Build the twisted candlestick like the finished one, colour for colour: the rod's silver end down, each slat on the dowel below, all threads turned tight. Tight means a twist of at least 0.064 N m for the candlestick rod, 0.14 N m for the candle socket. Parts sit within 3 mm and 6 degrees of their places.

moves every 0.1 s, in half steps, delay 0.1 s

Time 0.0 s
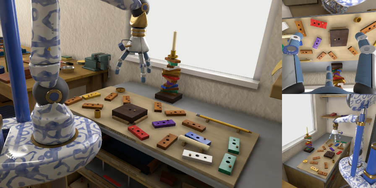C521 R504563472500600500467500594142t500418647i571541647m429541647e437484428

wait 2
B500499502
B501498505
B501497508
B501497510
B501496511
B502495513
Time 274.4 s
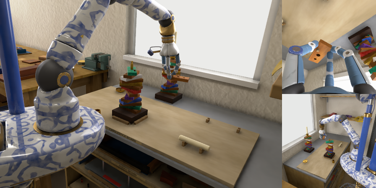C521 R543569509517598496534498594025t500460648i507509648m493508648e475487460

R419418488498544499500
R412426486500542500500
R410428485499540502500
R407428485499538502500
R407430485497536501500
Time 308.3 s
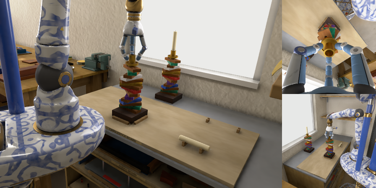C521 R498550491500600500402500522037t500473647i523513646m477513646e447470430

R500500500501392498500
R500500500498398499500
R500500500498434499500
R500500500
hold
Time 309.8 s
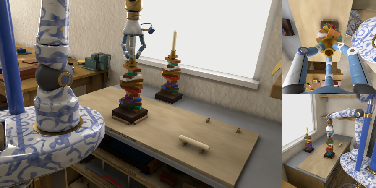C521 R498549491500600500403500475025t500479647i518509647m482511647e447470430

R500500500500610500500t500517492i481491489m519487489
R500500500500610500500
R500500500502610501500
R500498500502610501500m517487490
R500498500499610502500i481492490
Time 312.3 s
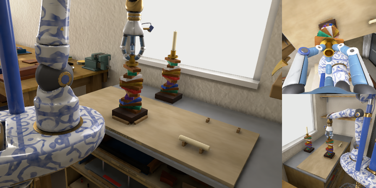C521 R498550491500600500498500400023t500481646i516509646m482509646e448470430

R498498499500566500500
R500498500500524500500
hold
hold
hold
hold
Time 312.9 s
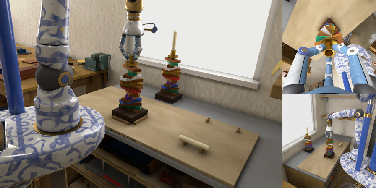C521 R498550491500600500460500408023t500481646i516510646m482509646e448470430

R498498499
R498496499
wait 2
Rt500511495i486494492m514491492
Rt500504499i495498498m505497498
R498498499500498500500t500499500i501500500m499500500
R498498499500490500500t500499500i501501500m499500500
R498498499500454500500t500498500i501501500m499501500
R500498500498414499500i501501500m498501500
R500500500498394499500t500495500i505503500m496503500
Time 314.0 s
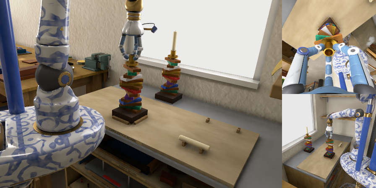C521 R498549491500600500474500404027t500478647i518511647m481510647e447470430

R500500500500390500500t500495499i506503500
R500500500500390500500i504502500
R500500500500390500500t500499500
R500500500500390500500m500501500
R500500500500390500500
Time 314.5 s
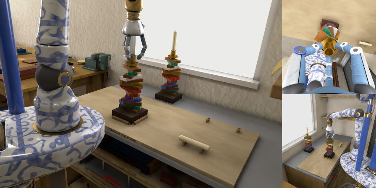C521 R498549491500600500567500426038t500473646i523514647m477513647e447470430

R500498500500390500500
R500498500500390500500
R500500500498390499500
R500500500498392499500
R500500500500390500500
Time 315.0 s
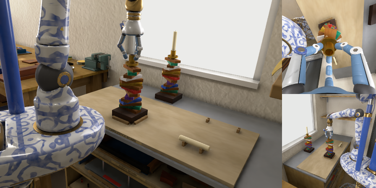C521 R498549491500600500598500518037t500473647i523514647m477513647e447470430

R501500498500390500500
R501500498500388500500
R500500500500390500500
R500500500500392500500
R500500500498390499500
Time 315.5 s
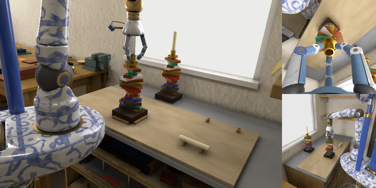C521 R498549491500600500536500593037t500473647i523514647m477513647e448470430

R500498500498390499500
R500498500500390500500
R500500500500390500500
R500500500501390498500
R500500500501392498500
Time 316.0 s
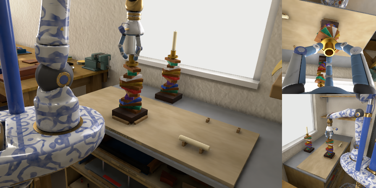C521 R498549491500600500439500579037t500473647i523514647m477513647e448470430

R498500499498388499500
R500500500498390499500
R500500500500390500500
R500498500500390500500
R500498500500398500500
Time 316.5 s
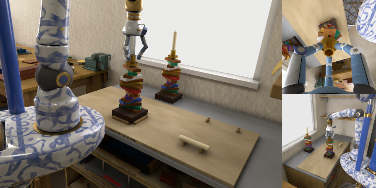C521 R498549491500600500401500489037t500473647i523514647m477513647e448470430

R500500500500438500500
R500500500501476498500
hold
hold
hold
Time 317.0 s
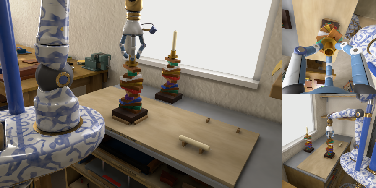C521 R498549491500600501417501444037t500473647i523514647m477513647e447470429

hold
R501500498
R501502498
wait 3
Rt500506500i496497500m504497500
hold
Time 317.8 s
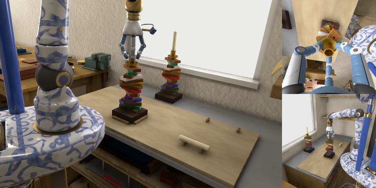C521 R498550491500600501417501444037t500473647i523514647m477513647e447470429

R499500502t500506500i496497500m504497500
Rt500506500i495497500m505498500
Rt500501500i495497500m505498500
Rt500502499i499499499m501500499
Rt500507497i492496496m507495496
Rt500514494i486492492m514491492
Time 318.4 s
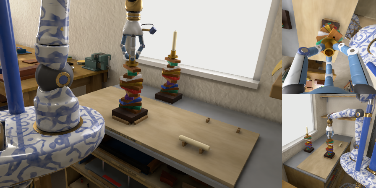C521 R498549491500600501417501444026t500479647i518510647m482510647e447470429

Rt500517492i481489489m519489489
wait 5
R500498500499524502500
R500498500499568502500
R500498500500600500500
R498498499500610500500
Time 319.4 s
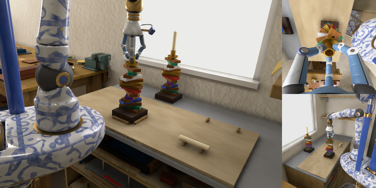C521 R498550491500600500407500464023t500481646i517509646m484510646e448470430

R498498499500608500500m517488490
R500498500502610501500
R500498500502610501500
R500498500500612500500
R500498500500610500500
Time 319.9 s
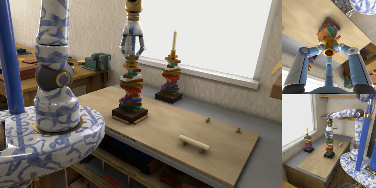C521 R498550491500600500421500561023t500481646i517510646m483510646e448470430

R500498500502608501500
R500498500502610501500
R500498500502610501500
R500498500502612501500
R500498500502610501500
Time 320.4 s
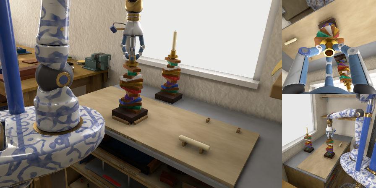C521 R498550491500600500510500599023t500481647i517509646m483510646e447470430

R500498500499610502500
R500498500500608500500
R500498500502610501500
R500498500502612501500
R500498500500610500500
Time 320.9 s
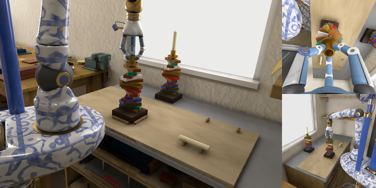C521 R498550491500600500594500534023t500481647i517510646m483510646e448470430

R500498500500610500500
R500498500502612501500
R501498498502610501500
R501498498500612500500
R500498500500610500500
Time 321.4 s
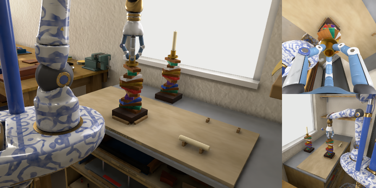C521 R498550491499600500584501446023t500481647i517510646m483510646e448470430

R500498500500610500500
R501498498500610500500
R500498500500610500500
R500498500500612500500
R501498498500584500500
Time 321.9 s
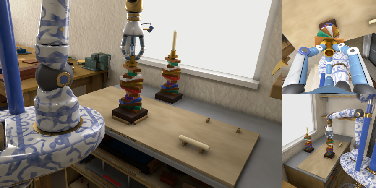C521 R498550491500600500497500400023t500481647i517510646m483510646e448470430

R500498500500542500500i481490489m517487490
hold
hold
hold
hold
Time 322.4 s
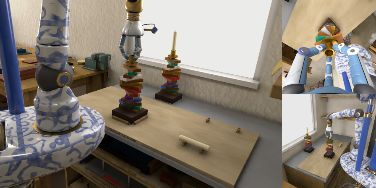C521 R498550491500600500459500409023t500481647i516510646m483509646e448470430

hold
R498496499
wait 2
Rt500512495i486492493m513491493
R500496500500498500500t500504498i495497498m505497498
Rt500499500i501500500m499500500
R498498499500490500500t500499500i501501500m499501500
R498498499500454500500t500498500i501501500m499501500
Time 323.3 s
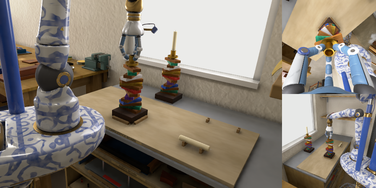C521 R498550491500600500461500408026t500480647i518511647m481510647e448470430

R500498500500414500500i502501499m498501499
R500500500500394500500t500494500i505502500m496503500
R500500500498390499500i506502500m496503500
R501500498498390499500i503501500
R501500498500388500500
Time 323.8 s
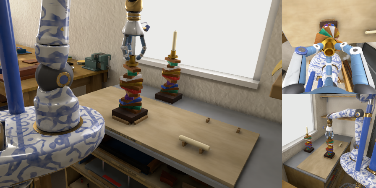C521 R498550491500600500542500409037t500473647i523513647m477513646e448470430

R500500500500390500500
R500500500500390500500
R500500500500390500500
R500500500500390500500
R500498500500390500500
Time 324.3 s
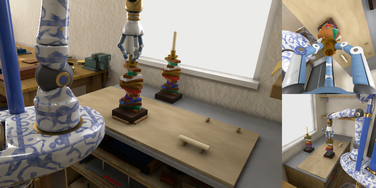C521 R498550491500600500599500489038t500473647i523513646m477513646e448470430

R500498500500392500500
R500500500500390500500
R500500500498388499500
R500500500498390499500
R500500500500388500500
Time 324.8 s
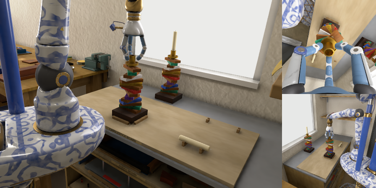C521 R498550491500600500562500578038t500473647i523513646m477513646e448470430

R500500500500390500500
R500498500500390500500
R500498500500390500500
R500500500498390499500
R501500498499390497500
